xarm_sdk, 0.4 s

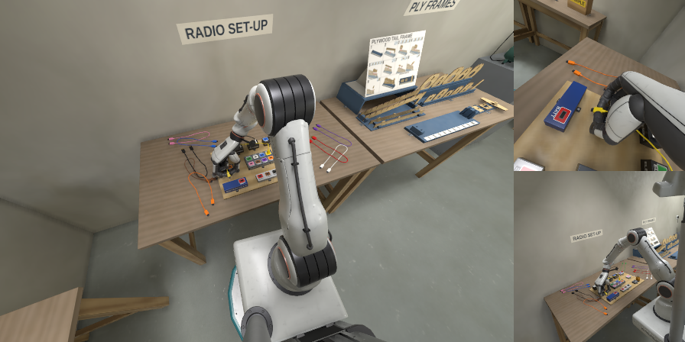R 513 155 9, -24 -4 -97, -10 100 -1, 0, tips 27 52 153, 27 81 155, 9 61 97, -14 58 86, -30 57 77. Base. Camera 12 138 714, 57 -14 -81, -25 -97 0
arm.set_servo_cartesian([513.2, 155.1, 8.8, -179.1, -13.8, -174.7])
arm.set_gripper_position(0)
arm.move_thumb(27.1, 52.0, 153.5)
arm.move_index(27.3, 80.5, 154.9)
arm.move_middle(9.3, 61.2, 96.6)
arm.move_ring(-13.9, 57.8, 85.8)
arm.move_little(-29.9, 56.7, 77.4)
base.move(0.0, 0.0, 0.0)

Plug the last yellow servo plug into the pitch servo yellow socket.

arm.set_servo_cartesian([509.1, 155.2, 36.6, -179.4, -14.0, -174.3])
arm.move_thumb(27.3, 73.9, 142.0)
arm.move_index(29.9, 61.5, 143.4)
arm.move_middle(9.3, 62.0, 91.1)
arm.move_ring(-14.3, 59.3, 80.5)
arm.move_little(-30.0, 58.2, 73.4)
base.move(0.1, 0.2, 0.0)
